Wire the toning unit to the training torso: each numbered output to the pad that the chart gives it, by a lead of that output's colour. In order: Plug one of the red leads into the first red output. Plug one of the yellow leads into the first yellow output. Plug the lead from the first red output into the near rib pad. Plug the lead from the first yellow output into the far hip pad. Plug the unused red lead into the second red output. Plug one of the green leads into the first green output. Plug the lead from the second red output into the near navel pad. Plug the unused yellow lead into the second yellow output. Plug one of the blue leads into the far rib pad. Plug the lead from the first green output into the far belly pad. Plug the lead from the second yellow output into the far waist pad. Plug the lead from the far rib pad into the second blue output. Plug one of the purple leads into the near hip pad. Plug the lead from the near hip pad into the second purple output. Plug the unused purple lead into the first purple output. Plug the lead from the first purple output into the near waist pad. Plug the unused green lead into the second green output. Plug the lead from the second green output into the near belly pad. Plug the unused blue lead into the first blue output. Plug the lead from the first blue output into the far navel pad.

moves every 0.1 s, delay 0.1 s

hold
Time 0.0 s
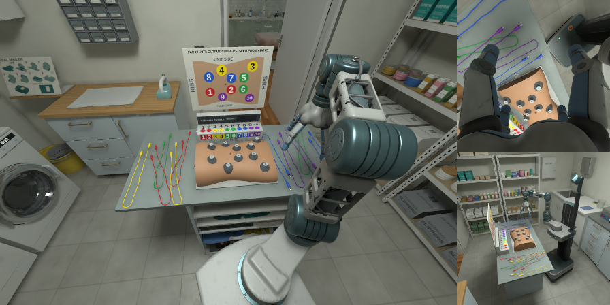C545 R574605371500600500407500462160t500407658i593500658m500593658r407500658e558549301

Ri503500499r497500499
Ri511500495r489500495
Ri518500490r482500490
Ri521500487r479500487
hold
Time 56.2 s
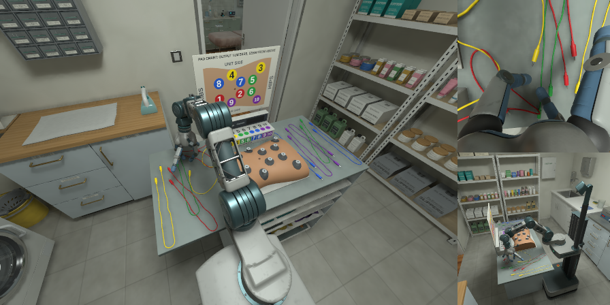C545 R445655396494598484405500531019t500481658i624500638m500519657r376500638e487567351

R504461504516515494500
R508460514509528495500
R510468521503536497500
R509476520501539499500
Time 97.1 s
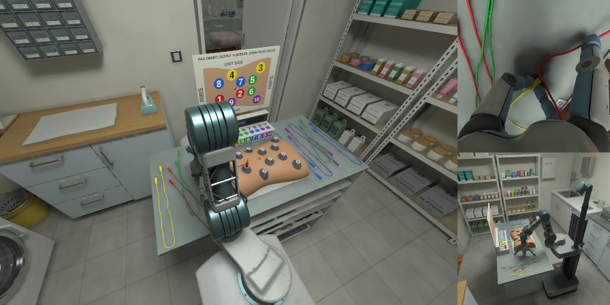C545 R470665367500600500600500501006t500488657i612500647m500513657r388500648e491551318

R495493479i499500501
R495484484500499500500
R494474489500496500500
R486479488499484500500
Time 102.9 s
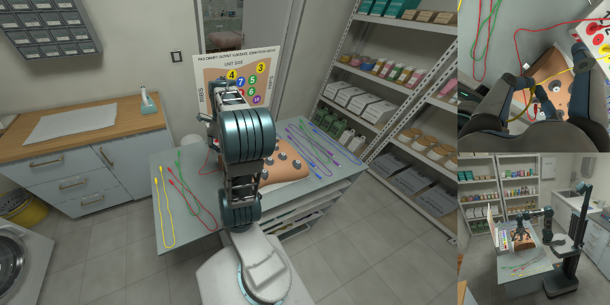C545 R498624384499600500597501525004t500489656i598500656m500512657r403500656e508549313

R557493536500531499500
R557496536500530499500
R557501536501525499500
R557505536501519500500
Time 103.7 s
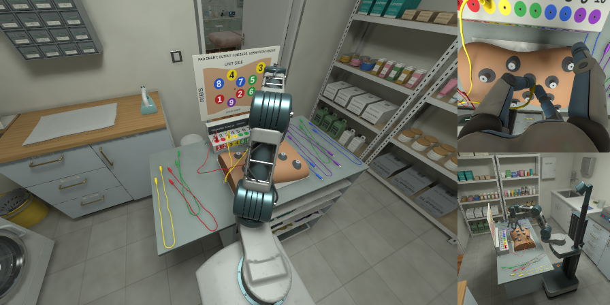C545 R547626415500600500595500468004t500489656i598500656m500512657r403500656e529557345

R549514532
R541514527500499500500
R524515519495499502500
R509516511491499503500t500516491i499500500m500474483
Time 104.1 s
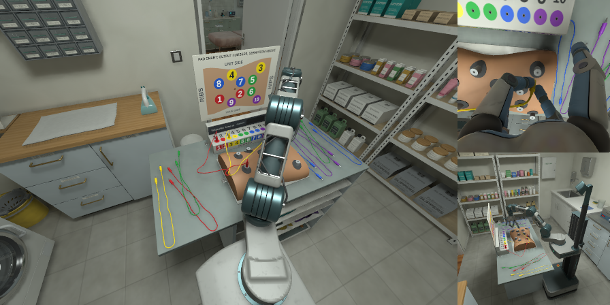C545 R565633426499600496595500469004t500489656i598500656m500512657r403500656e542569360

R501511505493500503500t500517489m500472481
R499504501t500516491m500474483
Rt500511495i499500501m500482490r501500501
Rt500509496m500485492
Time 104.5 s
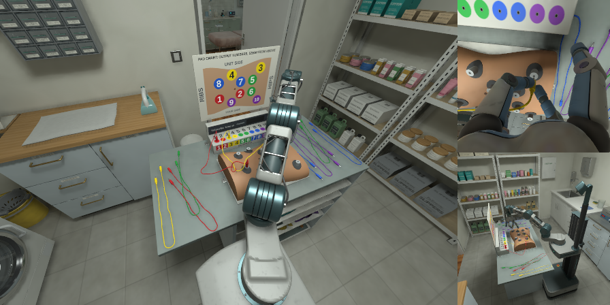C545 R565635427496599490595501469004t500489657i597500656m500512657r403500656e543577366

Rm500486492
Rt500509495
Ri501500499
hold
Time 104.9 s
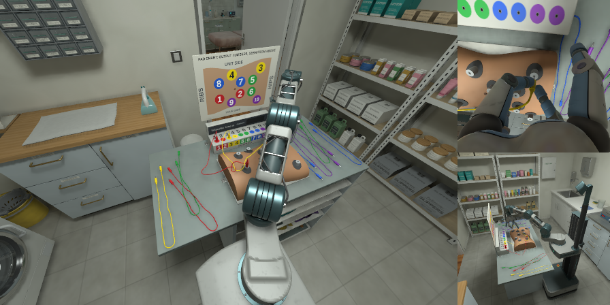C545 R565635427496599490595501469005t500489657i596500657m500513658r404500656e543577366

hold
hold
R500503501499499499500e512499498
R500506501499499498500e521502499
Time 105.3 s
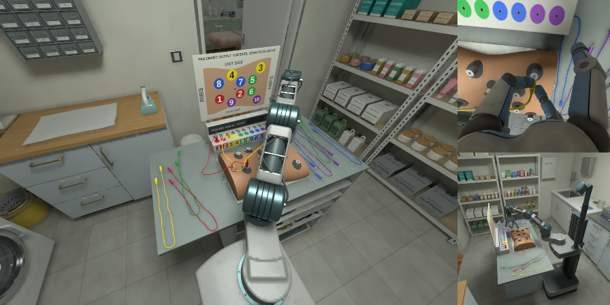C545 R565636427497599489595500469005t500489657i597500656m500513658r404500656e546576365

R503506499t500510494m500484491r499500499
R499506498t500512493m500481489
R497504498t500509495m500485492
R501503498
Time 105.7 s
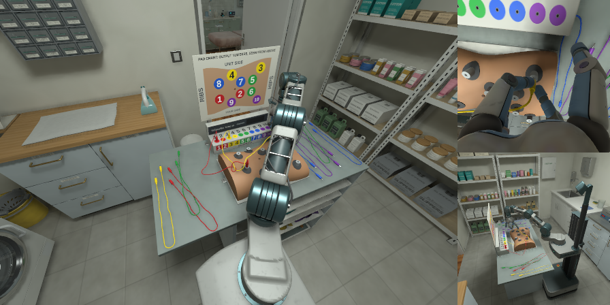C545 R565638427498599489595498470005t500489657i597500656m500513658r403500656e549578366

R502503499
Rt500510495m500482490
Rt500512494m500479488
Rt500514492m500476485
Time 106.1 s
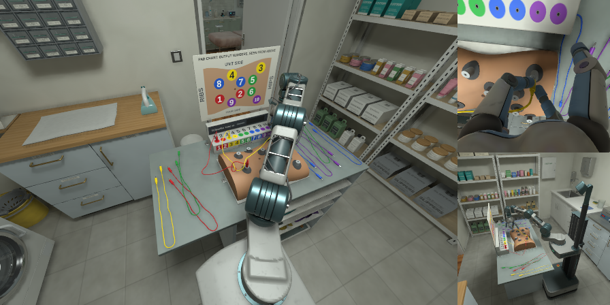C545 R565638427498599489595499470004t500489656i597500656m500513658r403500656e549578366

R500502501t500516491m500474483
Rt500518489m500470480
R501500501
R501497500
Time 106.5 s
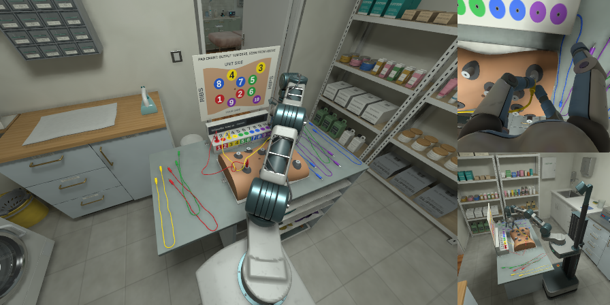C545 R565638427498599489595499470004t500490656i597500656m500513658r403500656e548577365

R501495500t500516490m500472482
R500493500t500511495i499500501m500481489r501500501
Rt500508496m500485492
hold
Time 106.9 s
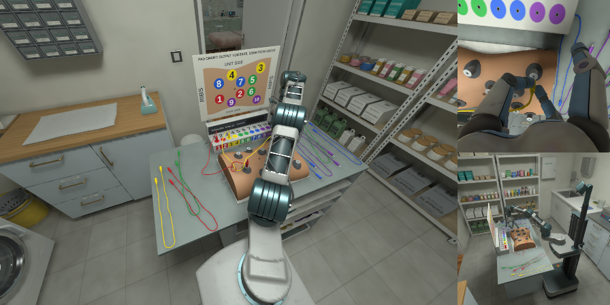C545 R565636427498599489595499470005t500489657i597500656m500513658r403500656e548576365

hold
R500499500i501500500
hold
hold
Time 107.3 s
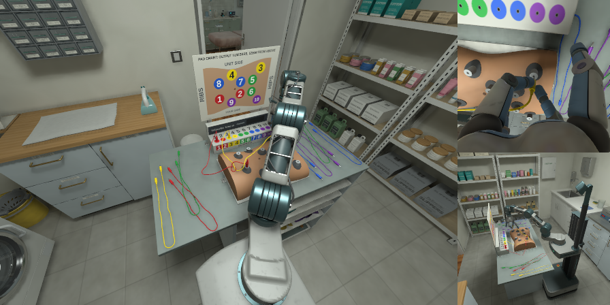C545 R565636427498599489595499470005t500489657i597500656m500513658r404500656e548576365

hold
Ri501500499r499500499
R499501500
R499503500498500499500
R500504500497500497500i499500500
R501504501
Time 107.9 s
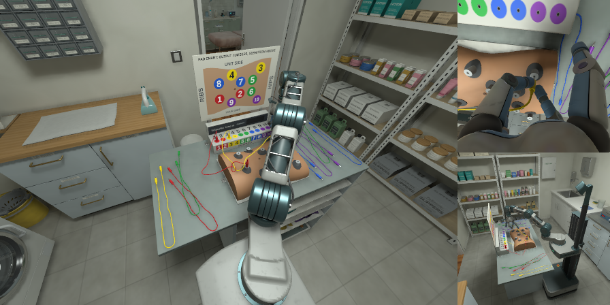C545 R565637427500599487595496470005t500489657i598500656m500513658r403500656e549579367

R500504500
R499503499
R500503500
hold
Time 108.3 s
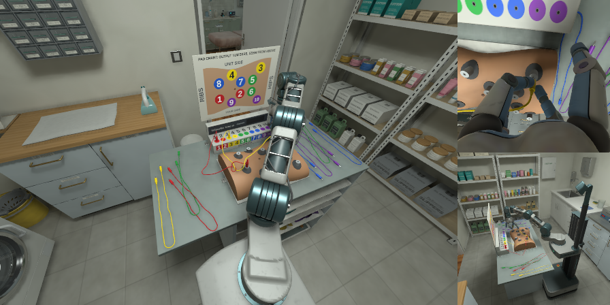C545 R565638427501599486595495470005t500489657i597500656m500513658r403500656e549580367

hold
hold
hold
R499502500t500510495m500484491
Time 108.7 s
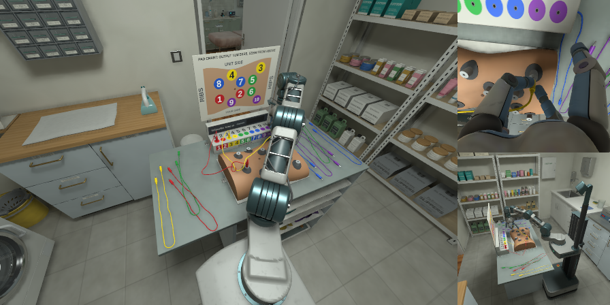C545 R565638427500599486595495470005t500489657i597500656m500513658r403500656e549580367

R499504499501500501500t500511494m500482490
R499506499
R500506498t500512493m500480488
R499507499t500514492m500477486
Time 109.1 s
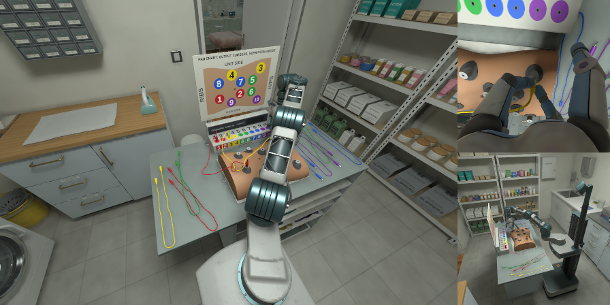C545 R565640427500599488595496470004t500489657i597500656m500513658r403500656e549581367

R499507499t500516490m500473483
R500508499t500518489m500470480
R500509500t500520487m500467477
R499511500t500522486m500465474
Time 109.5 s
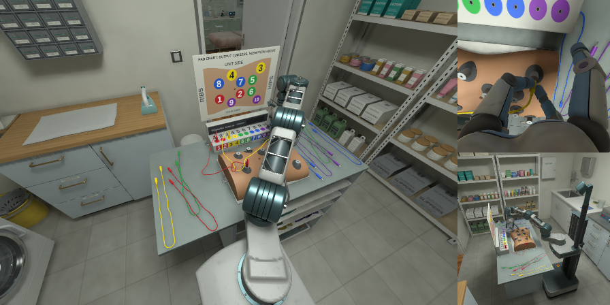C545 R565641427500599488595496470003t500490656i597500656m500512657r403500656e549581367

R499513500
hold
R500512500
R500509500
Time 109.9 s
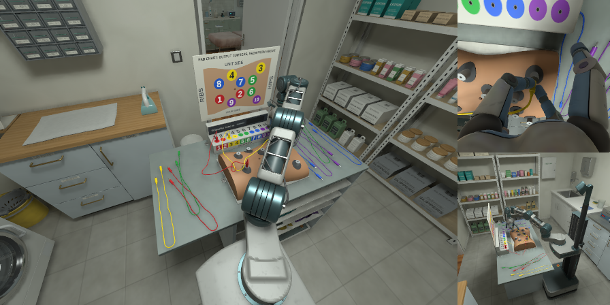C545 R565641427500599489595496470003t500491655i597500656m500512657r403500656e549582368

R500506500
R500505500
R500503499
hold
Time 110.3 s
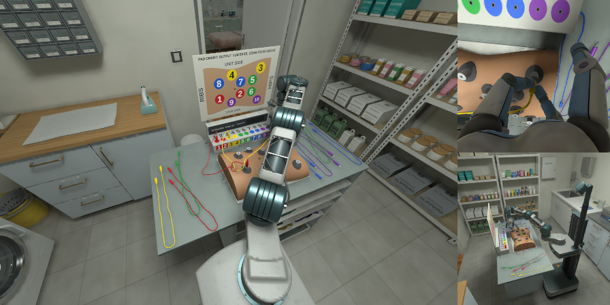C545 R565640427500599488595496470003t500490656i597500656m500512657r403500656e549581367

hold
R499506499t500525483i501500500m500460468
R499508500t500528480m500457463e504506503
R499510500m500456462
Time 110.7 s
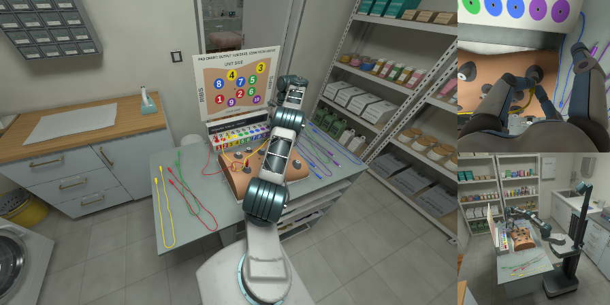C545 R565641427500599488595496469002t500491655i598500656m500512657r403500656e550581368

R500512499t500528479
R500513499
R500516499
R500517499
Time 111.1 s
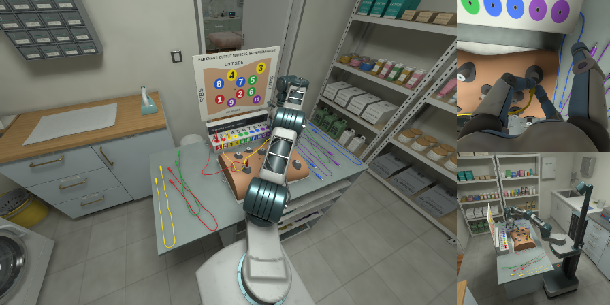C545 R565642427500599489595497470000t500493654i598500656m500512657r403500656e550583368

R500517497
R499511493t500522484i499500500m500463466
R497505493t500521485m500464467
R498501493
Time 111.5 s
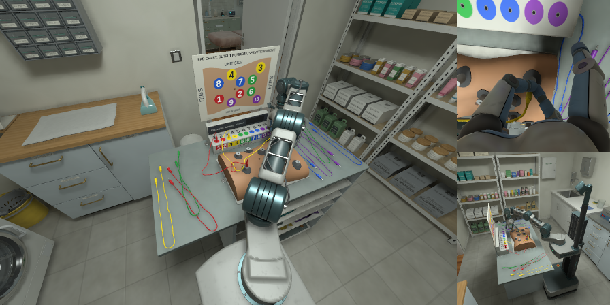C545 R565644428500599489595497469000t500496652i597500656m500506654r401500655e550584368

R498495493
R498492493
R498491492m500462465
R498491492t500495505i527500482m500500502r474500483
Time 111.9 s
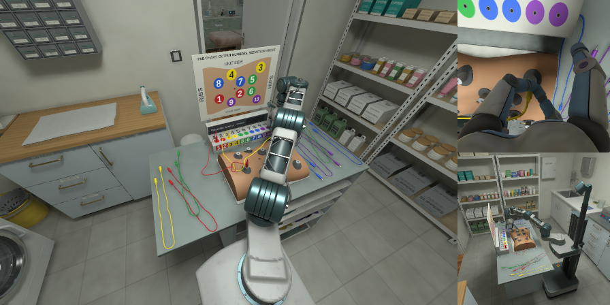C545 R565643427499599488595497470000t500496652i597500656m500508655r402500655e550582367

Rt500491505m500499502
Rt500495503m500499500
Rt500510493i504500497m500480486r496500497
Rt500525482i496500503m500463469r506500505
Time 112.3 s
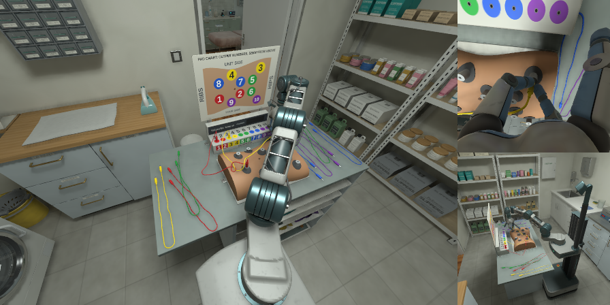C545 R565641427500599488595497469002t500489657i622500640m500511658r378500640e550581367

Rt500530477i493500505m500456459
R499498499500500500500t500528479i493500505m500458461r507500505
Ri493500505r507500505
R499498495t500522483i494500504m500462465r507500505
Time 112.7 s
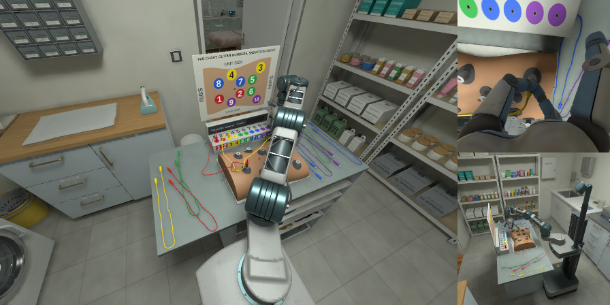C545 R565641427499599489595497469000t500496653i614500645m500506655r386500647e550581367

Ri494500504r507500505
Rt500521484m500463466r505500503
Rt500512492i503500499m500475480r497500498
Rt500496501i511500493m500497496r489500492
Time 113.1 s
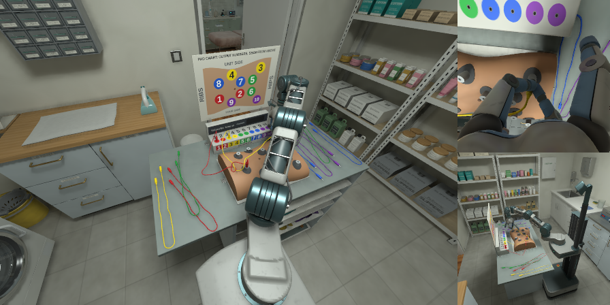C545 R565641427499599489595497469000t500495653i610500649m500507656r392500651e550581367

Rt500487504m500511502r484500488
Rt500487504i510500492m500512502
Rt500489504m500512503r493500494
Rt500496501
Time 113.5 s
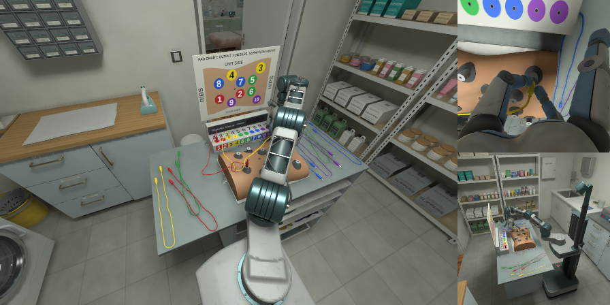C545 R565641427500599488595497470017t500482657i622500640m500518657r377500639e550581367

R499499499499500500500t500500501i502500498m500501500
R498497497t500502500m500499500
R498495496m500498500
R499496497m500498500
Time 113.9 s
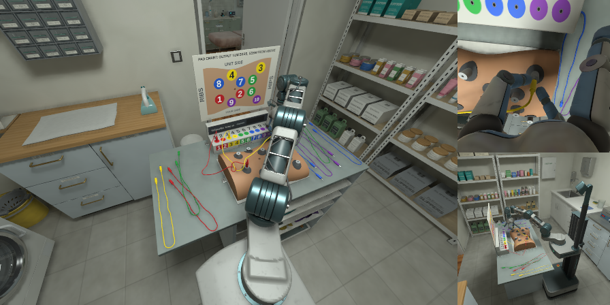C545 R564640426500599487595497470017t500482658i624500638m500519658r376500639e550580367

hold
hold
Rt500503500m500497500
Rt500505500m500495500
Rt500505500m500495500
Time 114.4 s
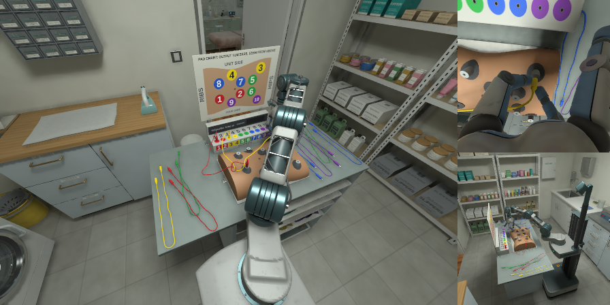C545 R564639425500599487595497470011t500485658i624500638m500515658r376500638e549579366

Rt500505500m500494500
Rt500508495i499500501m500488493
R500500500t500519487i497500503m500471479r503500503
Rt500529478i493500506m500458463r506500506
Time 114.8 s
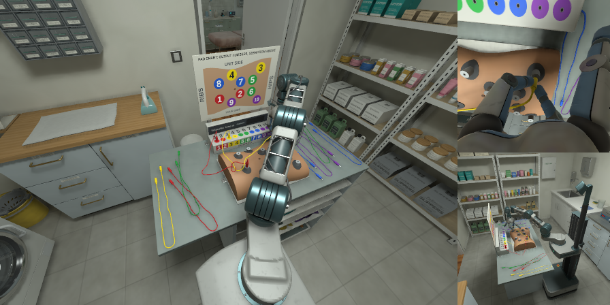C545 R564639425500599487595497470006t500488657i623500639m500513657r377500639e549579366

Rt500529478i493500506m500457462r507500506
Ri493500505r508500506
R499500501t500528479i493500505r507500506
R499502501499500499500i493500505r507500505
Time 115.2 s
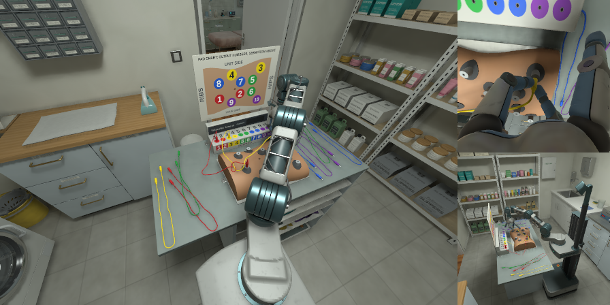C545 R564640426500599487595496470004t500489656i614500646m500512657r386500646e549580366

R500504501t500528480i493500505r507500505
R500506501i493500505
R500507500i493500504r504500502
R500508500
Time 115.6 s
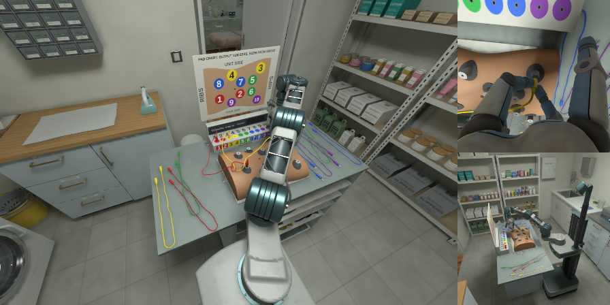C545 R564640426501599487595495470004t500489656i606500652m500512657r393500651e549581368

R500510501r502500501
R500511501i496500502r505500503
R500512501i495500502r506500503
R499512500
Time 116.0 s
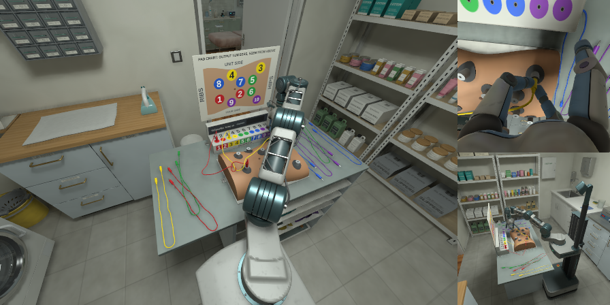C545 R564641426501599487595495469004t500489656i601500654m500512657r397500654e550583368

Rt500528479i496500502
Rr503500501
R500508501
R500503501
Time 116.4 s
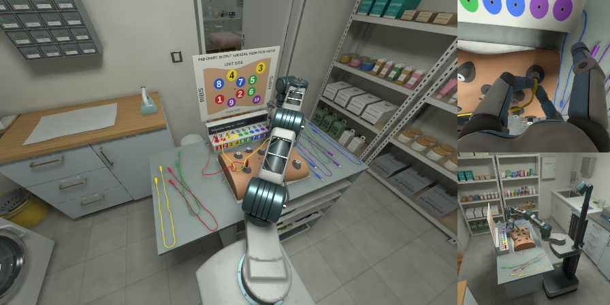C545 R564642426501599487595495469004t500489655i597500656m500513657r402500655e550583368

R500499500
R500497500
R500496500
hold
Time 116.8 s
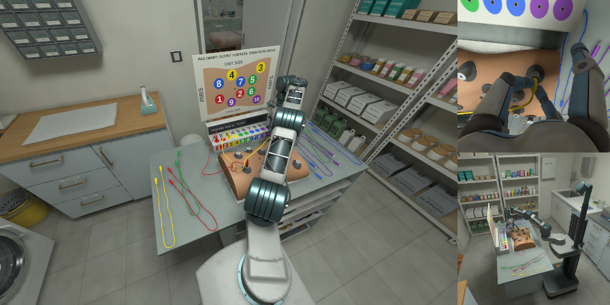C545 R564641426500599486595495470004t500489655i597500656m500513657r402500656e549581367

hold
Rt500519488m500469478
Rt500505498m500492496
Rt500499500m500502500
Rt500497499m500503499
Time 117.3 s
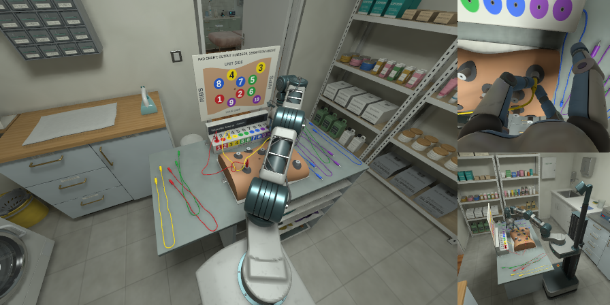C545 R564641426500599486595495470007t500488656i597500656m500514658r402500656e549581367

Rt500497499m500502499
hold
R500495500501500500500t500499500
R500479499503500500500t500498501i513500493m500502500r488500493
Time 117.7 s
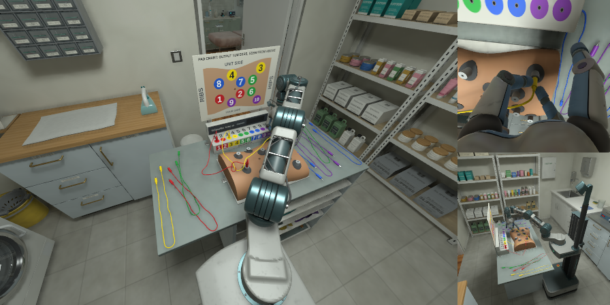C545 R564640426500599487595495470012t500485655i597500656m500517657r402500656e549580367

R496465497506500500500t500497502i518500489r485500491
R485461492509500500500i518500488r481500488
R471467487509500500500t500498501i514500490m500501501r485500490
R455482480i510500493r489500492e468484481
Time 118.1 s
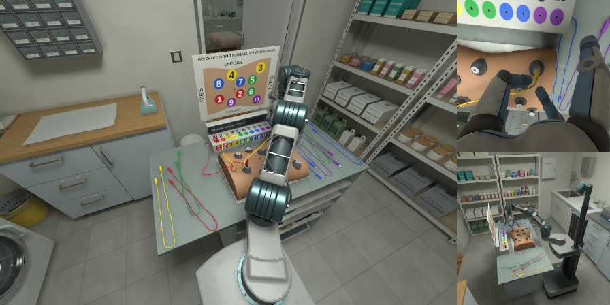C545 R560626424501600497595499469017t500482657i615500646m500518657r386500646e543569358

R445495474i507500494r493500495
R440502472
R437502470i502500498r498500498e446501476
R436503470e444501470
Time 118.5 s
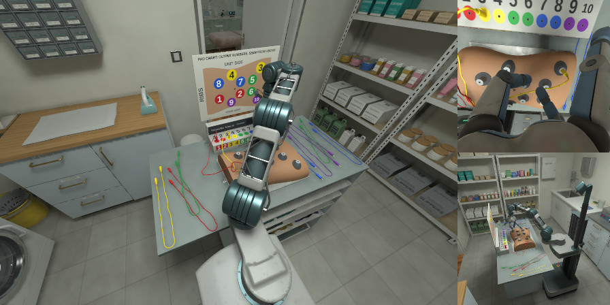C545 R537623413501600500595499469018t500481657i623500639m500519658r377500639e523567349

R436505470e448503468
R437508470e453505466
R438510470500499500500e458509465
R437511470500493500500
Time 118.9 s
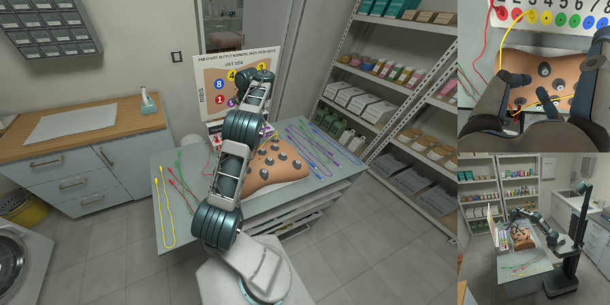C545 R510625401500600500595500469018t500481657i624500639m500519658r376500638e503570335

R437511471500486500500
R438514472499478500500
R439517472499473500500
R439520472499472500500
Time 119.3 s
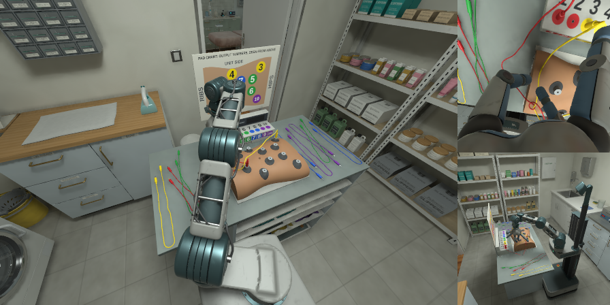C545 R483630388500600500600500493018t500481657i624500638m500519658r376500638e490575325

R440521472500472500500
R440521472500472500500
R440521472499472500500e473520484
R440521473499472501500e473519486
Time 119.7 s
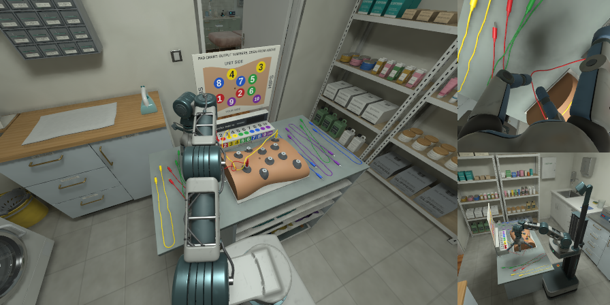C545 R457639376501600500594499534018t500481657i624500638m500519658r376500638e479584318

R443520473500473501500e474520489
R453517478500477500500e476518493
R465512484500484500500
R481507492500492501500
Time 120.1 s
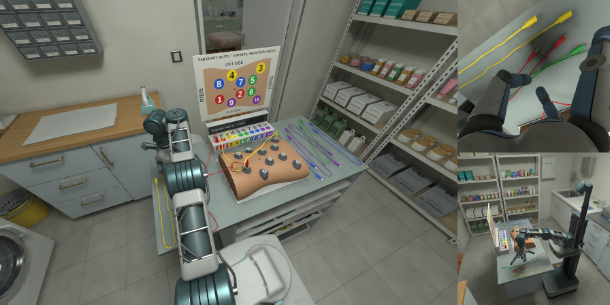C545 R435648366501600500575499566018t500481657i624500638m500519658r376500638e469592315

R494502498500497501500
hold
hold
R497515504
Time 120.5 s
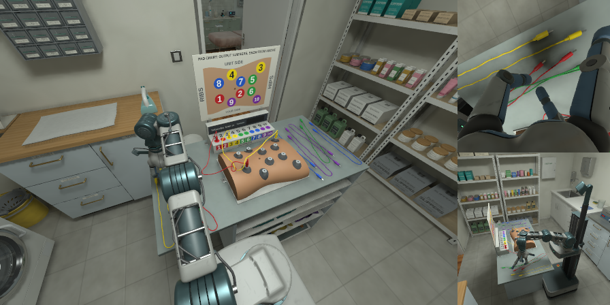C545 R432649365500600500572500570018t500481657i624500638m500519658r376500638e468592314

R493530508
R492535510
R494531508
R497525504
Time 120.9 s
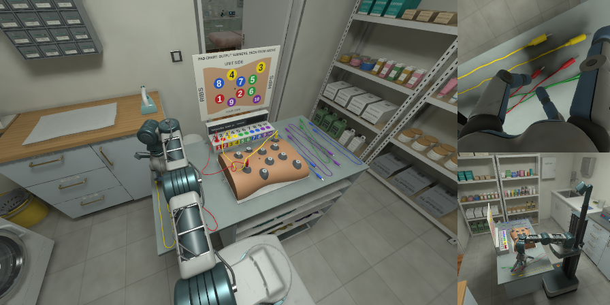C545 R430660368501600499572500569018t500481657i624500638m500519658r376500638e466605318

R498520501
R500512500
hold
Rm500501500
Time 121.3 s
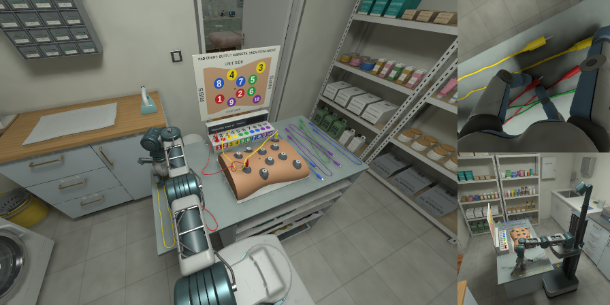C545 R429667369500600500572500570017t500481657i624500638m500518657r376500638e465611318

Rt500499500
Rt500504500m500496500
hold
Rt500504500m500496500
Rt500504500m500496500
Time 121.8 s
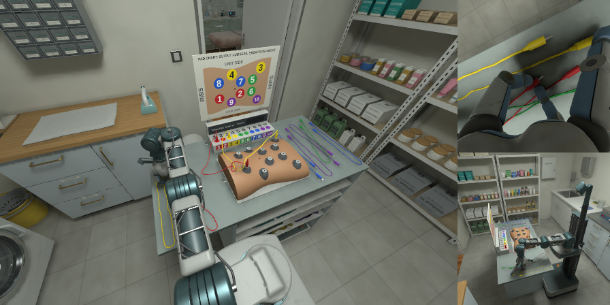C545 R429667369500600500572500570011t500485657i624500638m500515657r376500638e465611318

Rt500504500m500496500
Rt500504500m500496500
R500502500t500501499m500497498
Rt500502498i497500502m500496497r503500502
